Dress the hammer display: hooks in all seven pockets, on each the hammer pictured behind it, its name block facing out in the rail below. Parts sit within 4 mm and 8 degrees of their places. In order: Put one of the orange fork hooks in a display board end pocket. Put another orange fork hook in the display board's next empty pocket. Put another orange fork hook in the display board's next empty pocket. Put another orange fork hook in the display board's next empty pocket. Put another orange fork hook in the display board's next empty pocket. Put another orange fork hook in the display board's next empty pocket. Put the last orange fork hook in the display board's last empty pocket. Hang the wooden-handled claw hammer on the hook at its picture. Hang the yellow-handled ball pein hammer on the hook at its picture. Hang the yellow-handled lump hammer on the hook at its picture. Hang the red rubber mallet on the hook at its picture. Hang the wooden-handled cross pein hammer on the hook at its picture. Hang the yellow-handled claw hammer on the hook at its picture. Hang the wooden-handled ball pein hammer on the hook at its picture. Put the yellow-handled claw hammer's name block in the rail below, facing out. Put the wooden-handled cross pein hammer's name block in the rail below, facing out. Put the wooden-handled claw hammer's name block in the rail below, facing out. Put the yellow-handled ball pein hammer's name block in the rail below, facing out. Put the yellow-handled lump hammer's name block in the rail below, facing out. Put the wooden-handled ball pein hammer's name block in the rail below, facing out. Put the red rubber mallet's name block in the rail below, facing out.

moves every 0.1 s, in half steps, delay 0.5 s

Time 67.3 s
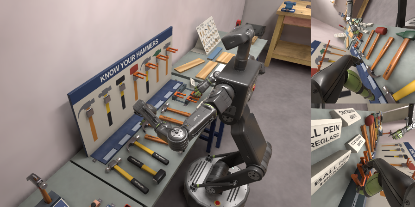C539 R574785633444575535447500415041t515519624i524575625m506574625r490540564l479539557e683727627 L484747519475594523432500427096t515512623i521394624m504394625r487393622l472396602e520699432

R500466500r499501497l500501498
R500446500e507474514
R499434498e507470517
R488426495498500496500t502529492r500501499l500501499
R470414491494500492500
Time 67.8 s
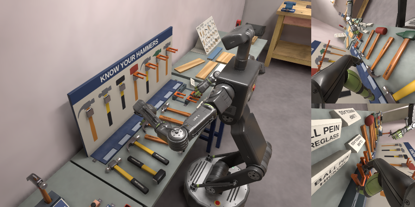C539 R574785633444575535447500415040t515519624i524574625m506574625r491540559l479539554e683727628 L484747519475594523432500427096t515512623i521394624m504394625r487393622l472396602e520699432

R451410485493500490500
R444410479494500489500r500501499l500501499e434512541
R442412476495500491500e420542528
R440410471495500496500e404542527
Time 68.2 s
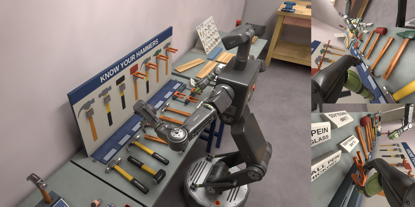C539 R574773633444576535447500415040t515519624i523574625m506574625r490541557l479540552e684721632 L484747519475594523432500427096t515512623i521394624m504394625r487393622l472396602e520700432

R440406468496500497500e394530530
R444404466e390512530
R448404464e387494529
R451402462
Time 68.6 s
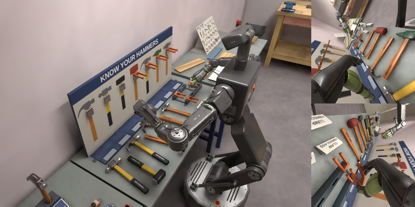C539 R564755629451581532447501415040t515519624i523574625m506574625r490542556l478542551e670722641 L484747519475594523432500427096t515512623i521394624m504394625r487393622l472396602e520699432

R455400460500500504500
R461400459504500507500
R465402459505500509500
R471406461505500509500
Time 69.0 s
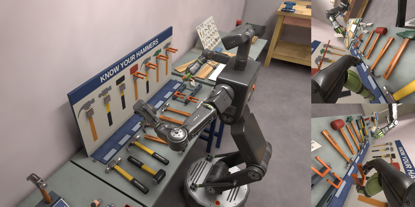C539 R551736622453583530447501415040t515519624i523574625m506574625r490542556l478542550e647726647 L484747519475594523432500427096t515512623i521394624m504394625r487393622l472396602e520699432

R477420469505500509500
R484440477505500509500
R491462487
R497482495
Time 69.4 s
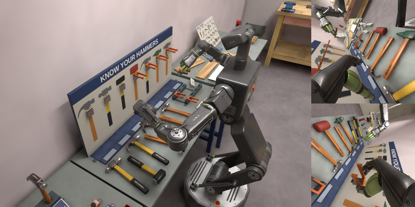C539 R541715614451581532447501415040t515519624i523574625m506574625r490542556l478542550e623719650 L484747519475594523432500427096t515512623i521394624m504394625r487393622l472396602e520699432

Rt501529492r500501500
hold
hold
R504498500
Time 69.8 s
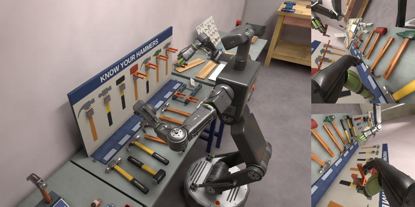C539 R536699607446577535447501415040t515519624i523574625m506574625r490542556l478542550e610712650 L484747519475594523432500427096t515512623i521394624m504394625r487393622l472396602e520699432

hold
R507498501
hold
hold
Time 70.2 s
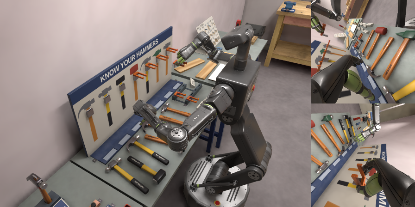C539 R536698607446577534447500415040t514519624i523574625m506574625r490543556l478542550e609712650 L484747519475594523432500427096t515512623i521394624m504394625r487393622l472396602e520699432

hold
B500502500
B501507500
B503516500
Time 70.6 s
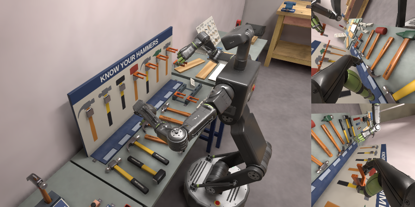C539 R536698607446577534447500415040t514519624i523574625m506574625r490543556l478542550e610712650 L484747519475594523432500427096t515512623i521394624m504394625r487393622l472396602e520699432

B504526500
R495498491502500499500 B506535500
R494498489 B507542500
B508548500
B508553500
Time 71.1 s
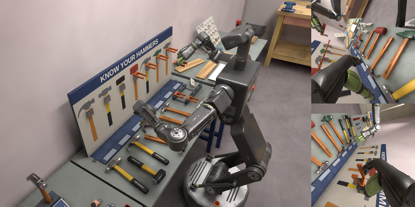C539 R535698606446577534447500415040t514519624i523574625m506574625r490543556l478542550e608712648 L483747517475594523432500427096t515512623i521394624m504394625r487393622l472396602e518699429

B509556500
B509559500
B510561500
B510560500
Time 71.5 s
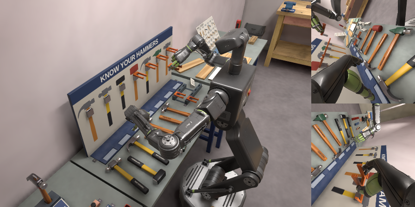C539 R522699592446577535447501415040t514519624i523574625m506574625r490543556l478542550e596712634 L470747503475594523432500427096t515512623i521394624m504394625r487393622l472396602e506699416

B509558500
B508555500
B508551500
B507545500
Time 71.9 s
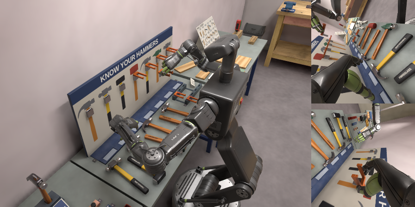C539 R505699572446577535447501415040t514519624i523574625m506574625r490543556l478542550e579712615 L453747484475594523432500427096t515512623i521394624m504394625r487393622l472396602e489699397

B506538500
B505531500
B504522500
B502512500
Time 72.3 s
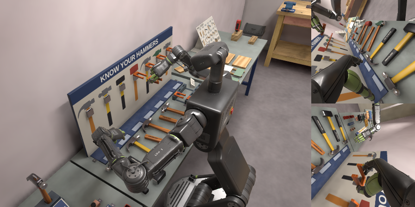C539 R489699553446577535447501415040t514519624i523574625m506574625r490543556l478542550e563712597 L437748465475594523432500427096t515512623i521394624m504394625r487393622l472396602e473699378

hold
Rt503529492m500486496
hold
hold
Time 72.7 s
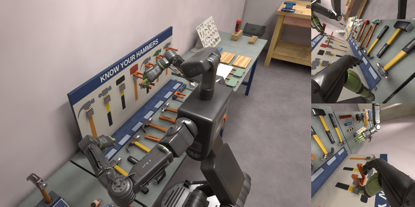C539 R479699542446577535447501415040t514519624i523574625m506574625r490543556l478542550e554712586 L427748454475594523432500427096t515512623i521394624m504394625r487393622l472396602e464699368

hold
hold
hold
hold
